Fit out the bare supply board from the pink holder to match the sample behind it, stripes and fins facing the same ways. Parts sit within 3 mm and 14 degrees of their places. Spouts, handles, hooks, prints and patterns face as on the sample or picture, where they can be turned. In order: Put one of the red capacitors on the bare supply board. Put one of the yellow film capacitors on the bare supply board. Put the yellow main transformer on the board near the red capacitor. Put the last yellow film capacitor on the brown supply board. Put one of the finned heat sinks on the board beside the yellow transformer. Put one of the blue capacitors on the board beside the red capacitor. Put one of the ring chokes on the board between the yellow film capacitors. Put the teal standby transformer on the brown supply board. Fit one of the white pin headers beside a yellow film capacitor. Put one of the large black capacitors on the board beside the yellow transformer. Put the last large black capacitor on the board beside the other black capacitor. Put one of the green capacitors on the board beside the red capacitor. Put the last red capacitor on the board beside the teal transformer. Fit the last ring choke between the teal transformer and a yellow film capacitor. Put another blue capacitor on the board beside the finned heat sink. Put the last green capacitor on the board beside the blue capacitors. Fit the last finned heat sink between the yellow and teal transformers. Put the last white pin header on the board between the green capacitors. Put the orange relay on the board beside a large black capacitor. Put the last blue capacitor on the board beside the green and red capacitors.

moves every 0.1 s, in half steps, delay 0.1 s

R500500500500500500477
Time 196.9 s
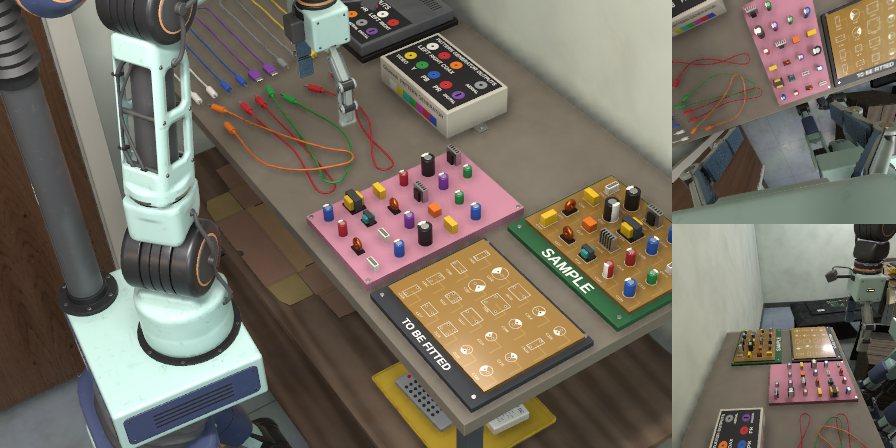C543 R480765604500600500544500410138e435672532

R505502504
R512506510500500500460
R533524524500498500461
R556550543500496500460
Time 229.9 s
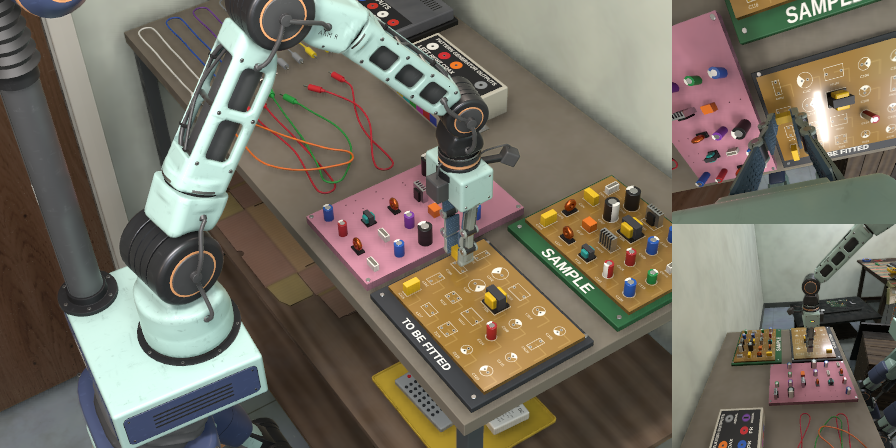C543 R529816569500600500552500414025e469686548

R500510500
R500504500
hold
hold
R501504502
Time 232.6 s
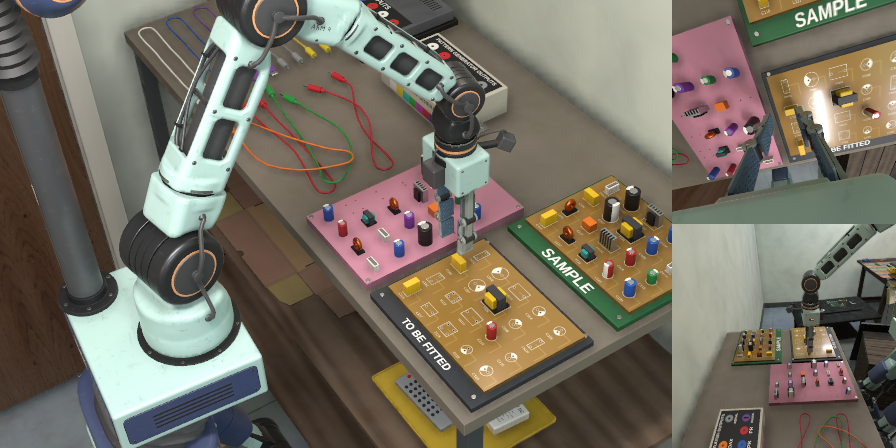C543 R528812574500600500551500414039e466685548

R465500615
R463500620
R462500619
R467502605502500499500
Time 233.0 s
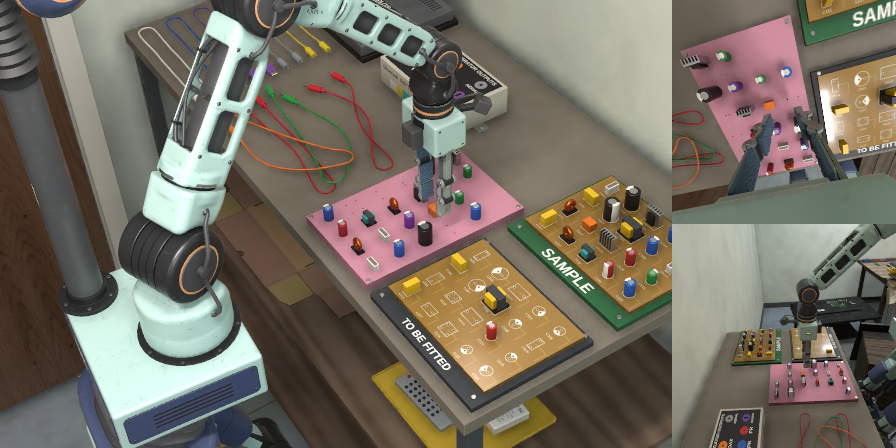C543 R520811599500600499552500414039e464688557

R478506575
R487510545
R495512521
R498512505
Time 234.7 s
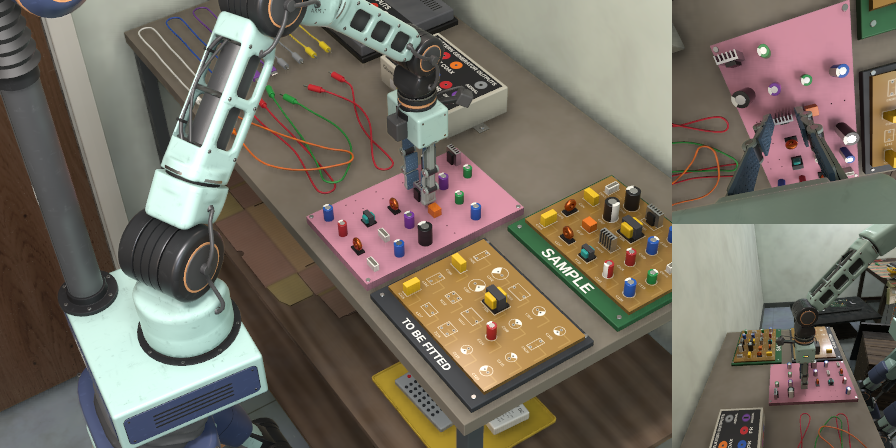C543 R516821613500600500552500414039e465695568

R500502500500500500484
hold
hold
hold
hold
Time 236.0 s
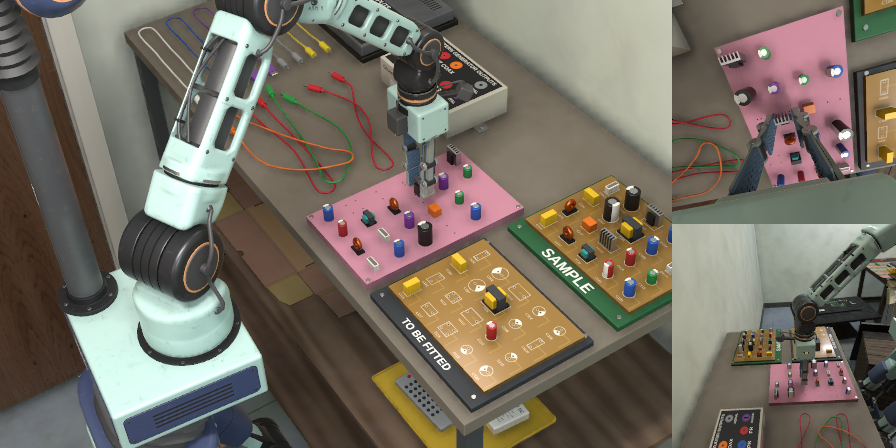C543 R517816612501600500552500414029e464693566

R554484409
R571494389
R573500381
R575502380
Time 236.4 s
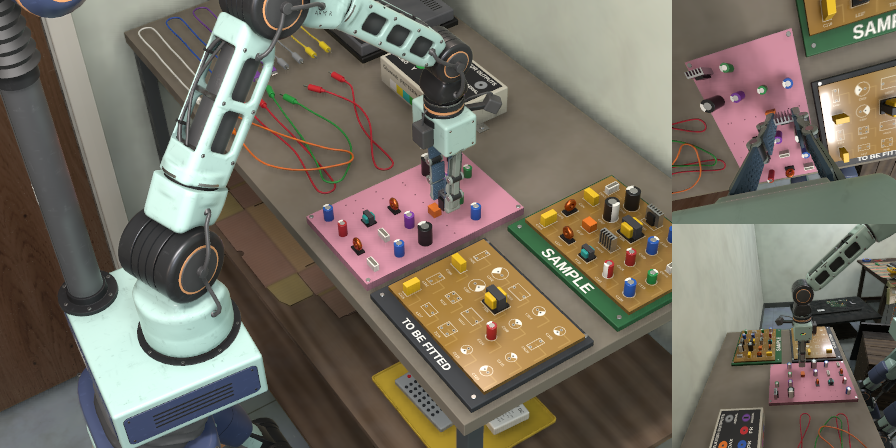C543 R528812594500600501552500414029e467690558

R576500377
R572500382
R568500388
R552502414
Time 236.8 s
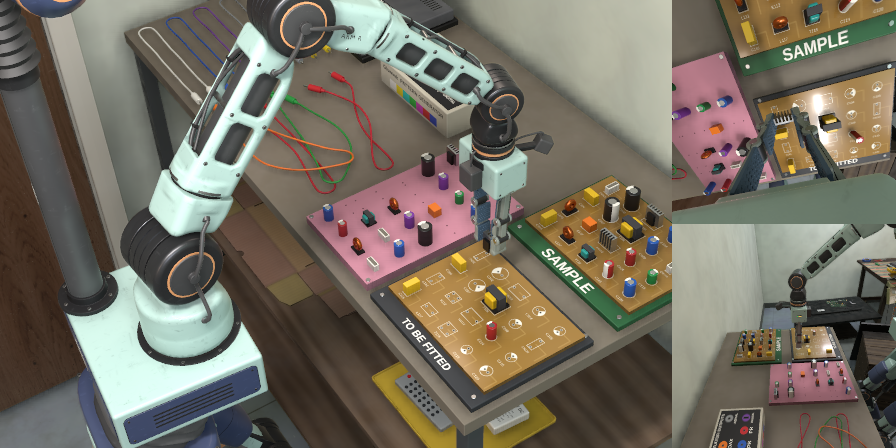C543 R544812568500600501552501414029e476690547

R535504441
R518508470
R506516490
R502520499
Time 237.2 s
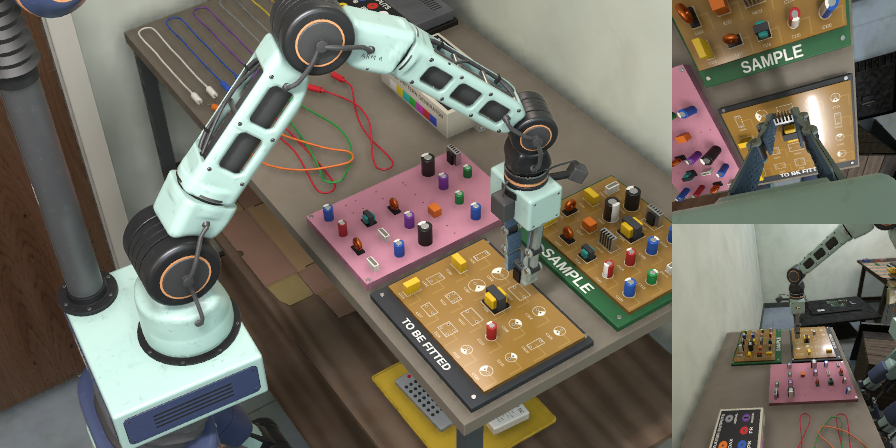C543 R552813554500600501552500414029e482692542

R500518500
R500510500
R498506501
hold
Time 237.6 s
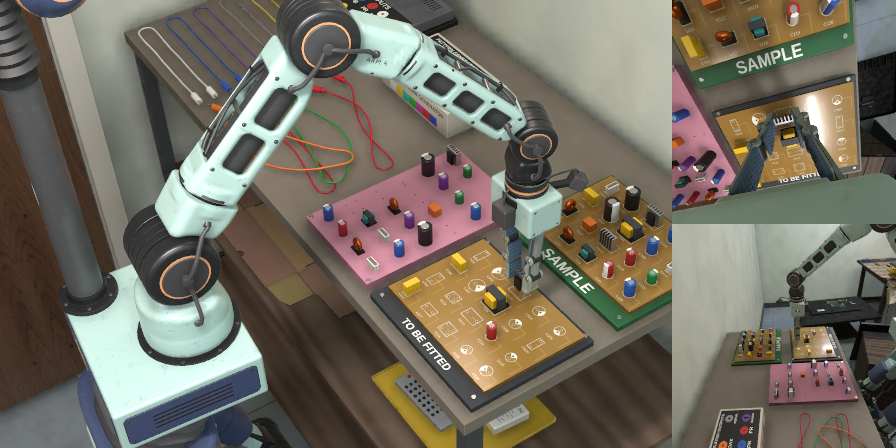C543 R552817553500600500552500414029e483694543

hold
hold
R500502500
R500506500
R500510500
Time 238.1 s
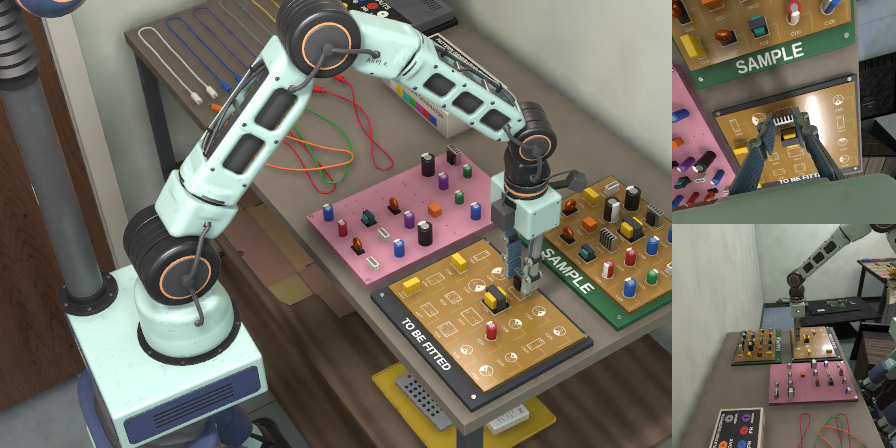C543 R552817553500600500552500414029e483694543

R500510500
R500510500
R500508500
R500506500
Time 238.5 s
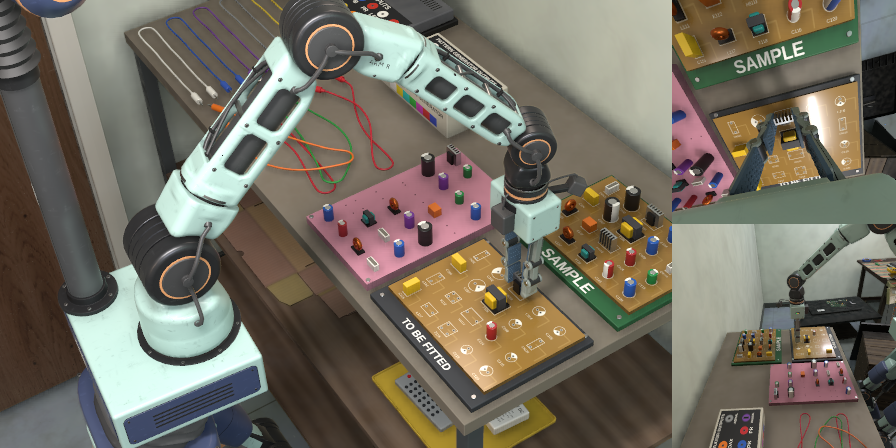C543 R552819553500600500552500414029e484695543

hold
hold
R500502500500500500510
R500500500500500500508
hold
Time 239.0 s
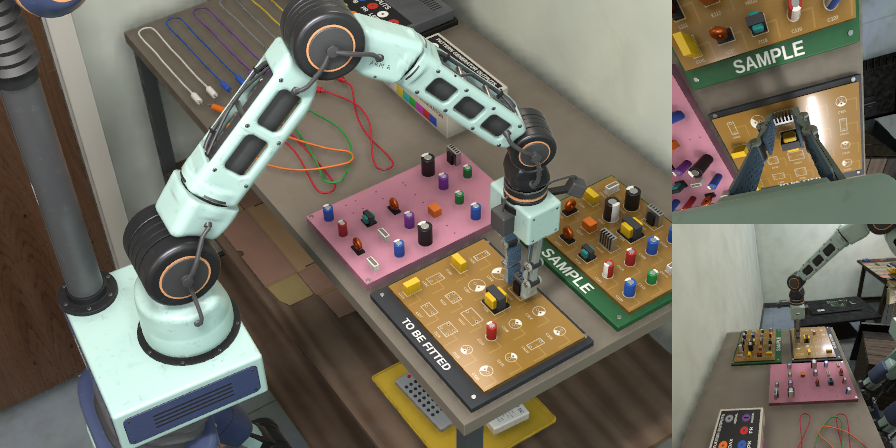C543 R552820553500600500552500414030e485695543

hold
hold
hold
R500488500
R500478500
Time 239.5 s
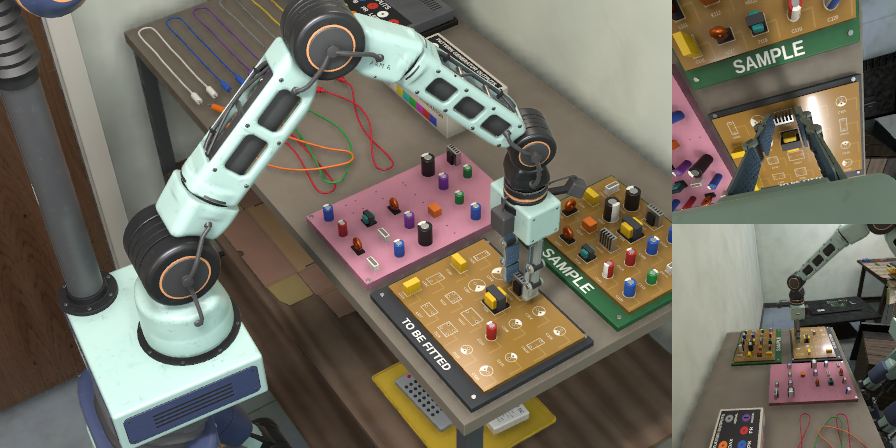C543 R552820553500600500552500414037e485695543

R500468500
R499466503498500501490
R497474515
R489488535
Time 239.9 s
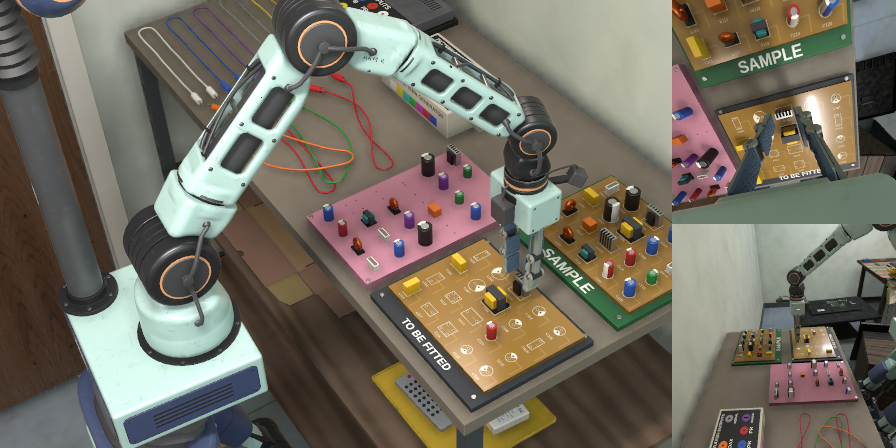C543 R552814554500600500552500414037e482692543

R481498568
R472500598
R464500618
R463500625e476512558
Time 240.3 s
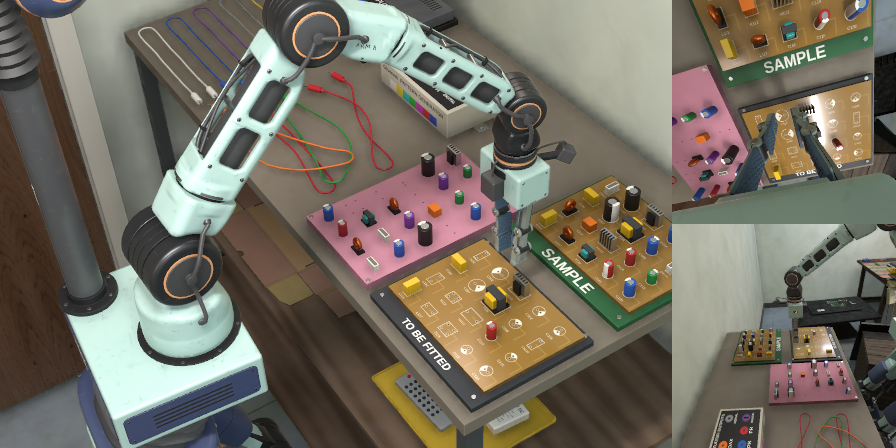C543 R548812567500600500551500414027e479692548

R463500620
R467502610502500499500
R479506576
R487508545
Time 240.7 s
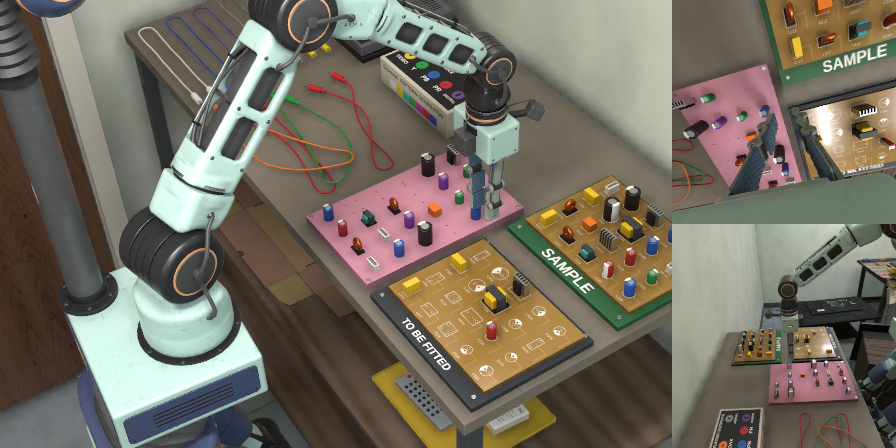C543 R541812593501600499552499414027e474695559

R495512521
R497512508
R500508500
R499506498
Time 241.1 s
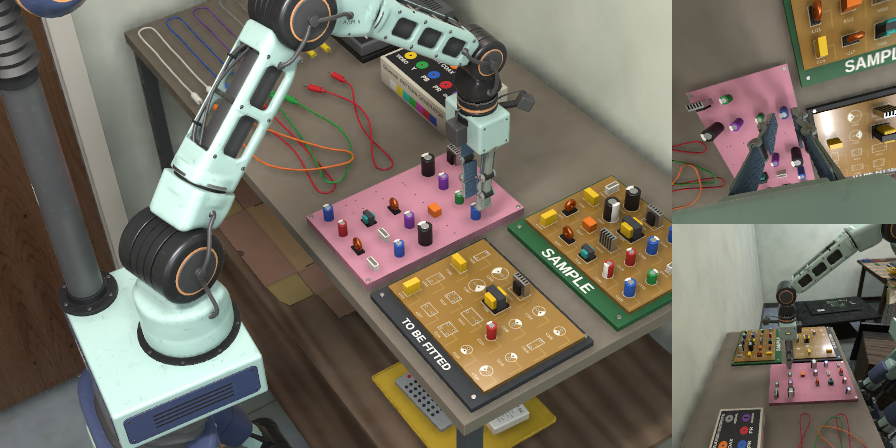C543 R539814599501600500551499414027e474697563

hold
hold
hold
R502514499
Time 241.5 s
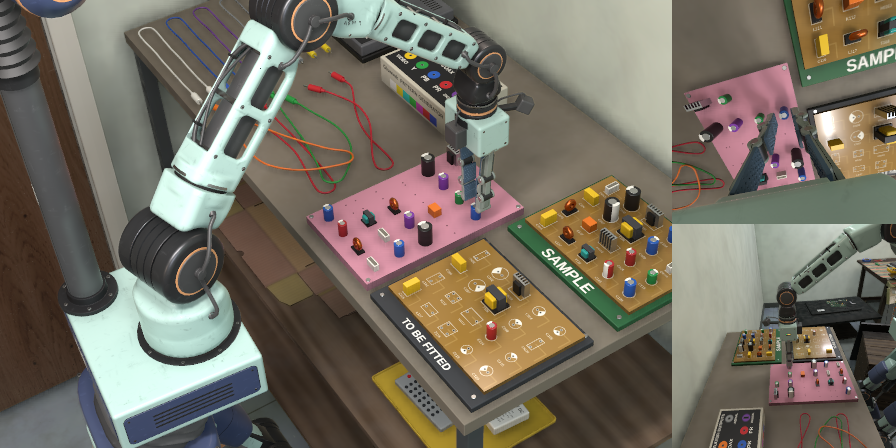C543 R539815599501600500552500414027e475698563

R502528499
R500530500
R500520500
R500510500
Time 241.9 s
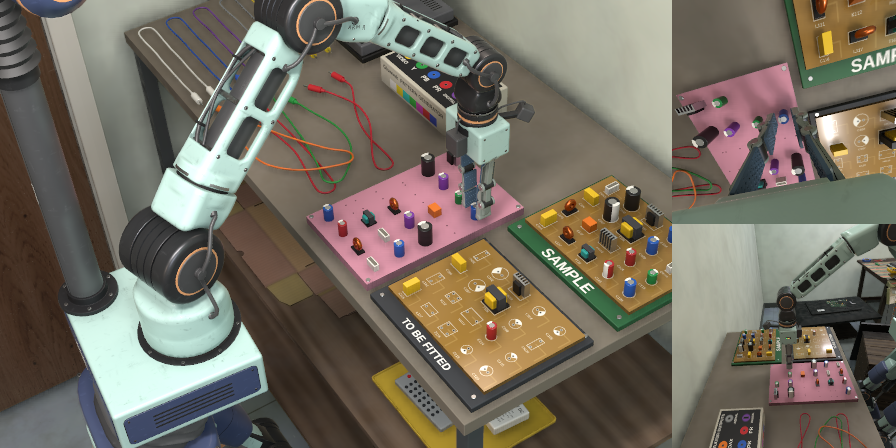C543 R539820599500600500552500414027e476699564

hold
hold
R500500500500500500485
hold
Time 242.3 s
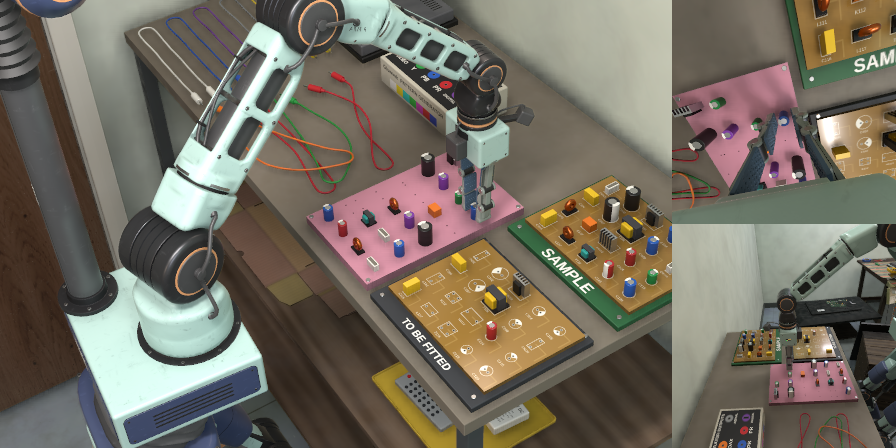C543 R539821599501600500552500414027e476700564

hold
hold
hold
R500500500500500500493
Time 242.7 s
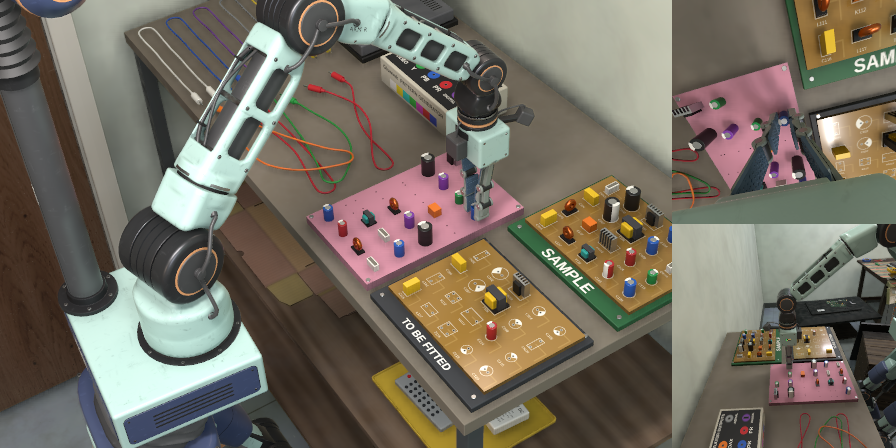C543 R539821599501600500552500414017e477700564

hold
R500500500500500500504
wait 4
R500486500
R501472497500502500500
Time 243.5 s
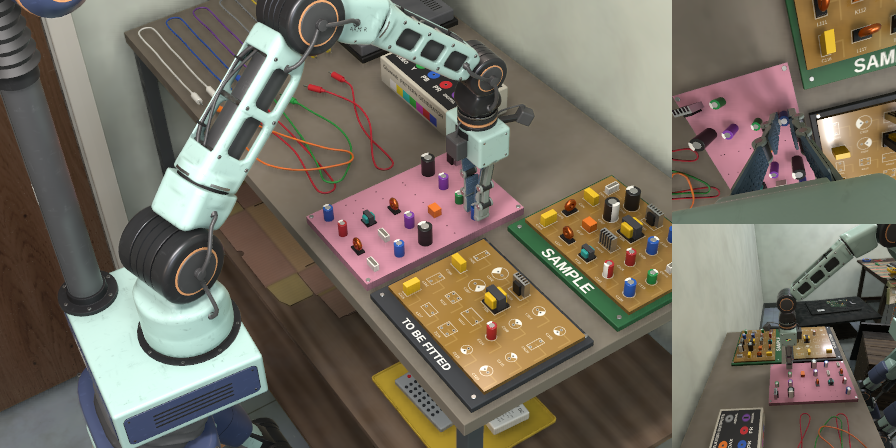C543 R539821599501600500552500414017e477700564

R502456483500512500500
R505450461500528500500
R511456425500554500500
R518472392498578501500
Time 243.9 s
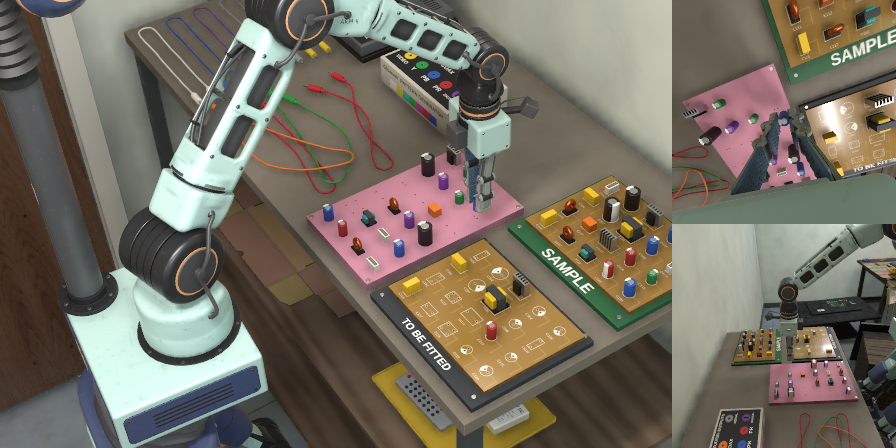C543 R540811593501600500538500407017e474696561

R521488370499592503500
R522498360499598503500
R522502356500604500500
R523500357499602498500
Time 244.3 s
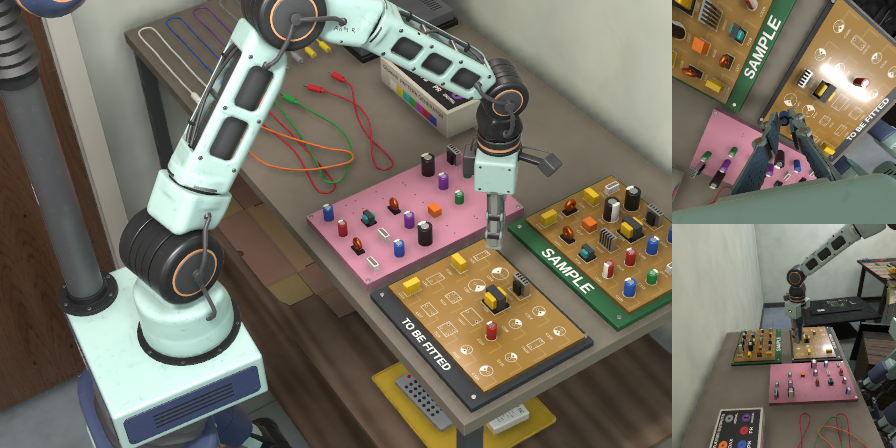C543 R544809565500600500469500405017e472690553

R520500373498590501500e513502486
R517502394498576501500
R511508434498550501500
R505512466497526499500
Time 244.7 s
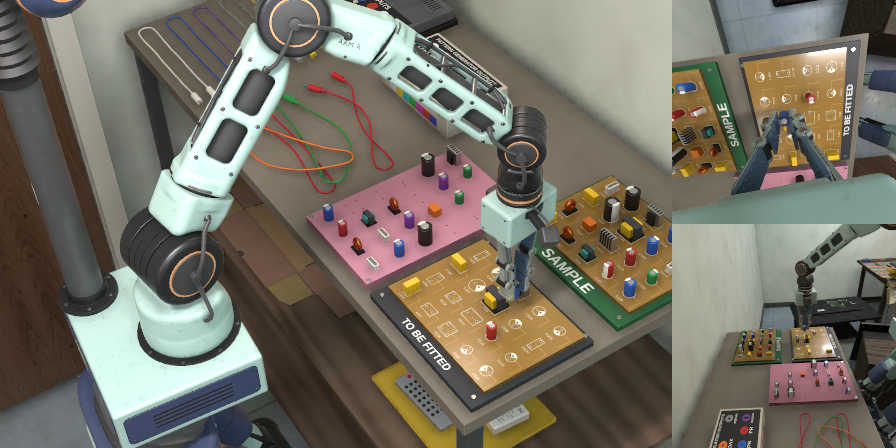C543 R548809539500600501419500442017e475690548

R503522487
R501530497
R500530500500500500500
R500524500
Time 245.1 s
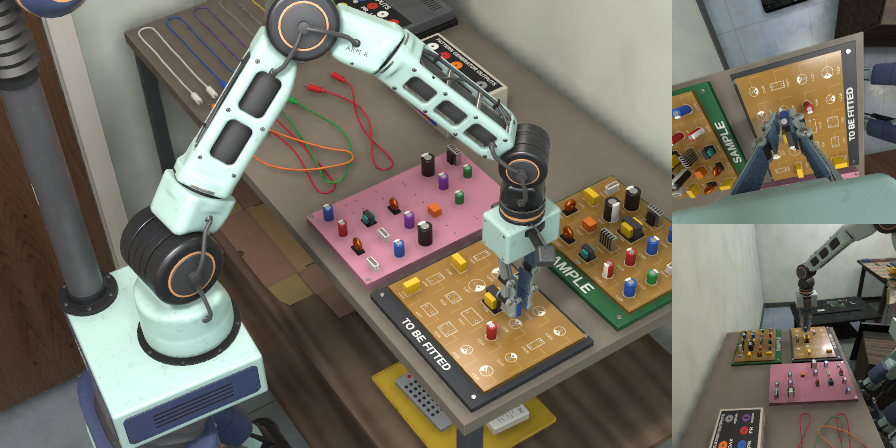C543 R548814537500600499415500447017e478692549

R500516500
R501508502
hold
R500500500
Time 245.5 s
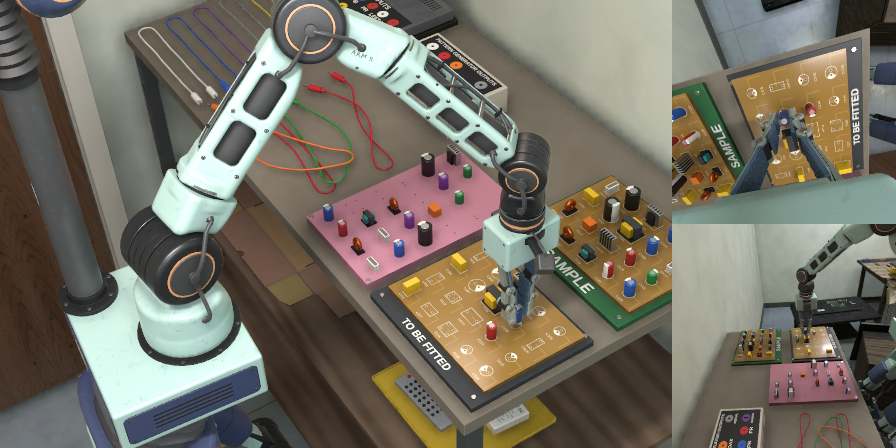C543 R549817537500600500415500447017e480694549

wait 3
R500502500
R499504498
R499508498
R500510500
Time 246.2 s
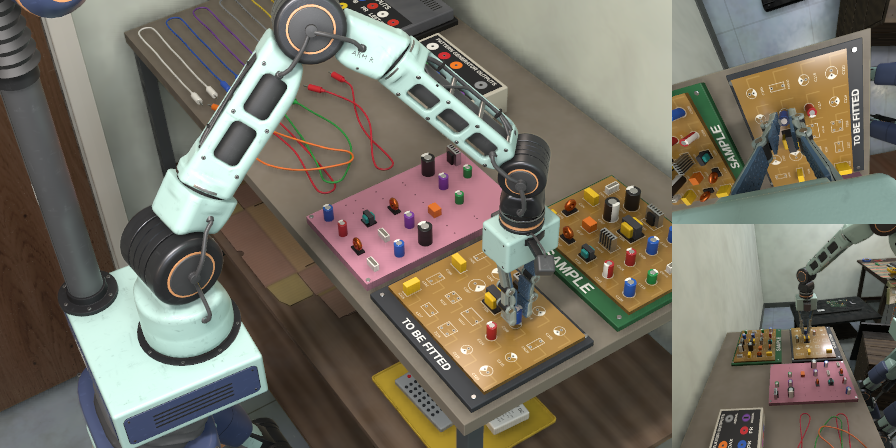C543 R548818536500600500415500447017e480694549

R500512500
R500510500
hold
hold
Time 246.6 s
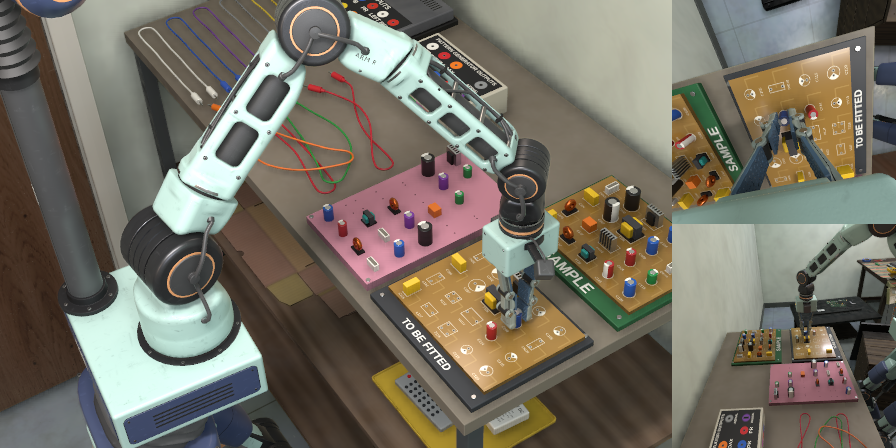C543 R548820537500600500415500447017e481695549

hold
hold
R500500500500500500510
R500500500500500500508
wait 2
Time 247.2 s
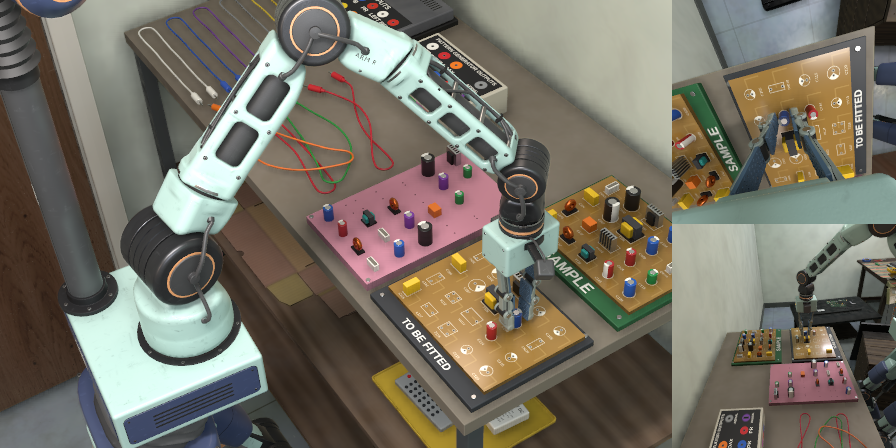C543 R548820537500600500415500447027e481695550

hold
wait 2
R500486500
R499470503500500500493
R489456514
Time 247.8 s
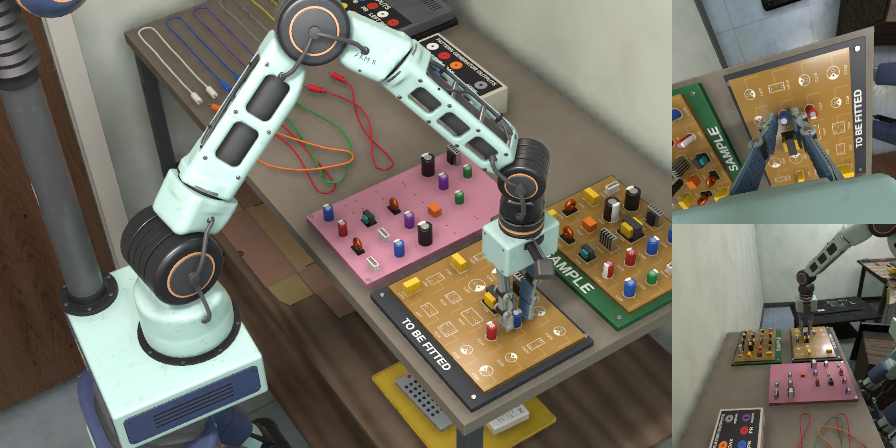C543 R548819537500600500415500447025e481694549

R479452533
R459460564
R442474593
R430488613
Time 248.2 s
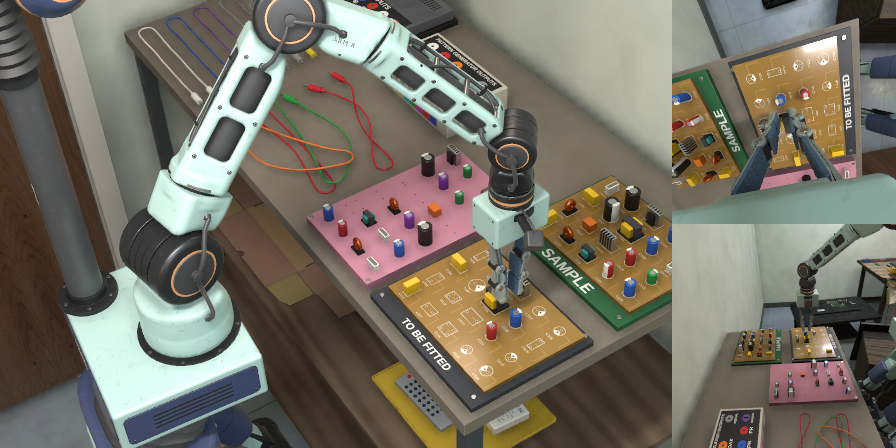C543 R544810544501600500415500447018e472689550

R424498618
R420500625
R422500624500502500500
R422500624
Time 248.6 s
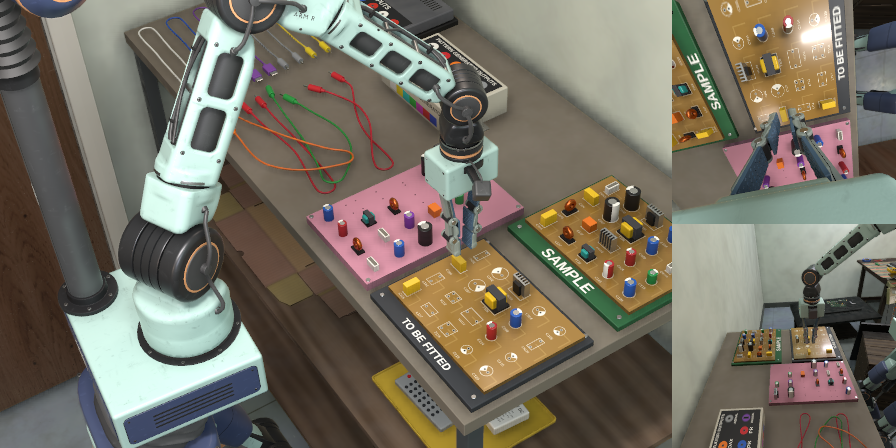C543 R528808569501600500415500447018e459685556

R424500618e452506538
R426504615e457512538
R434508604e465514536
R455516573
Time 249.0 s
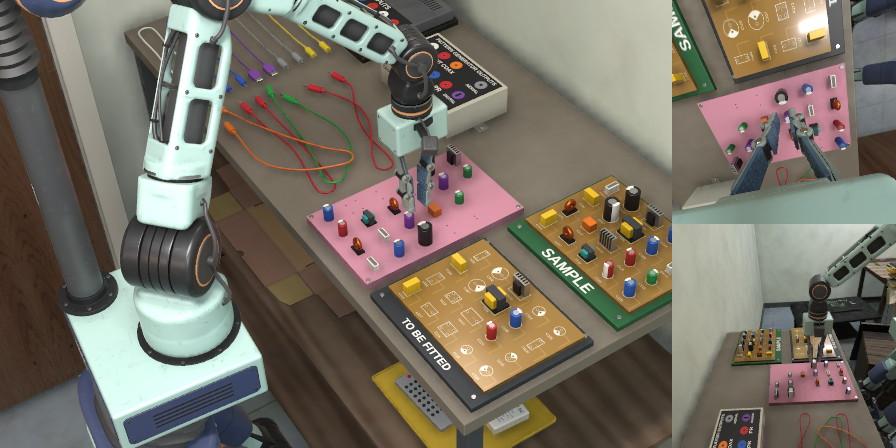C543 R512808595501600499414501448018e448686564

R475522542
R489526517
R497522506
R500514500
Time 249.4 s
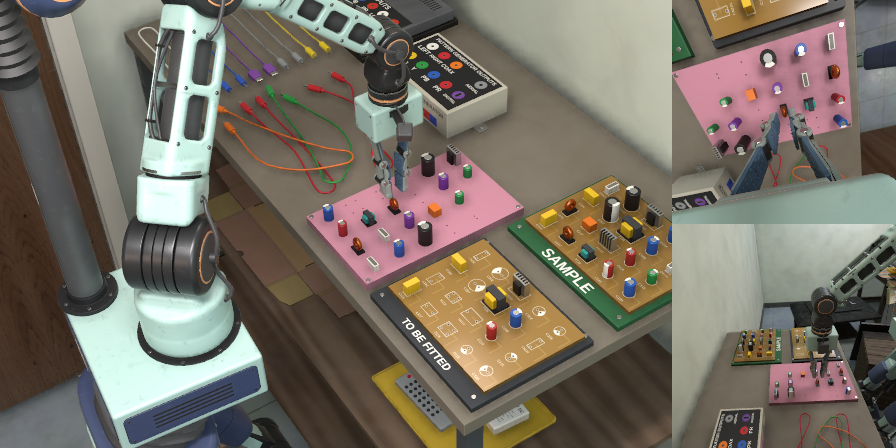C543 R505813606501600499414500448018e445689570

R502506499
R502502499
hold
hold
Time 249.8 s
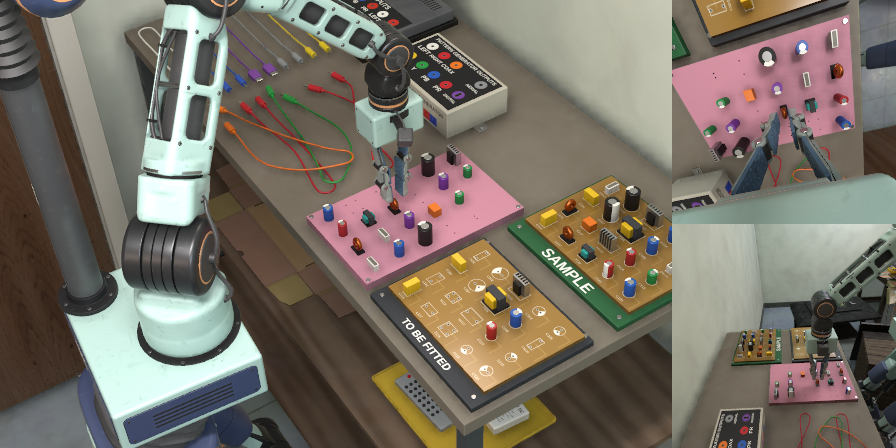C543 R505815606501600500414501448018e446690571

hold
R498512501
R498524501
R500528500500502500500
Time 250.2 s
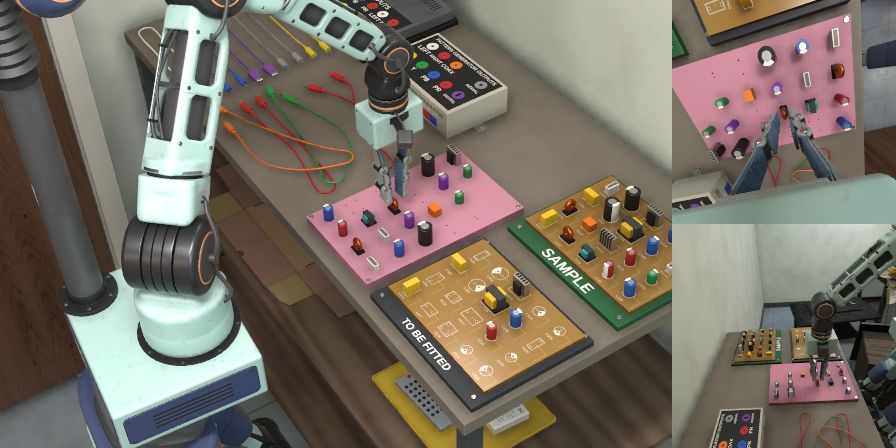C543 R505816606501600500414501448018e446690571

R499526498
R499520498
R500512500
hold
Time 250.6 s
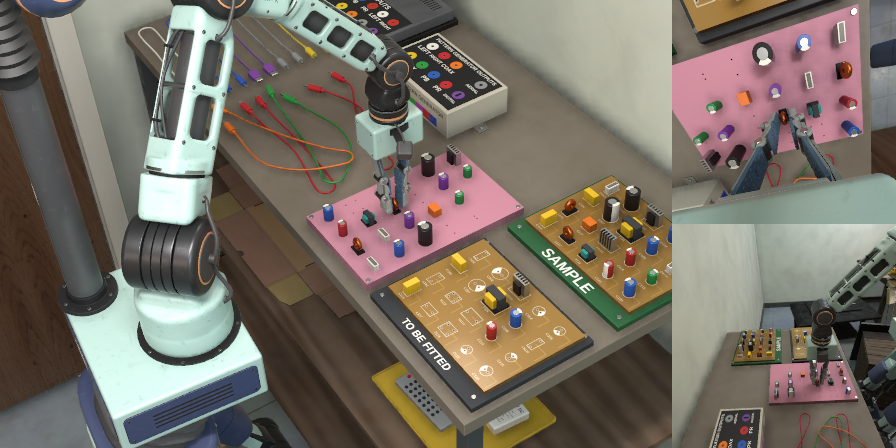C543 R505821606501600500414501449018e448693573

hold
R500500500500500500482
hold
R500502500
hold
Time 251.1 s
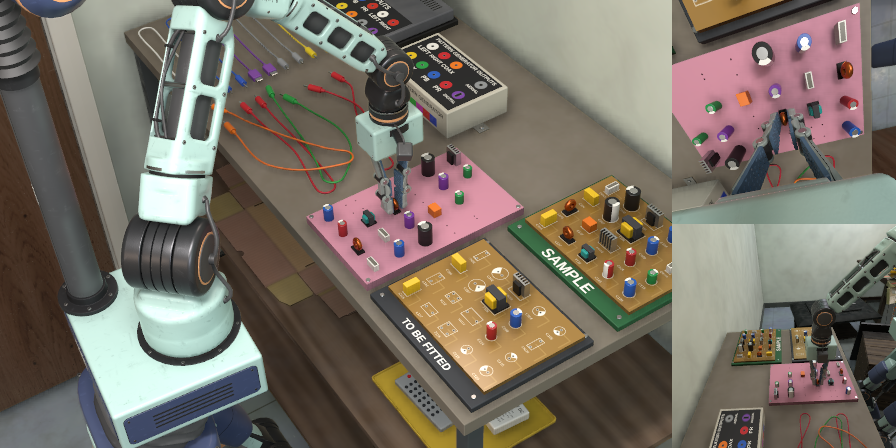C543 R505822606501600500414501449010e448693574

hold
hold
hold
hold
R500488500
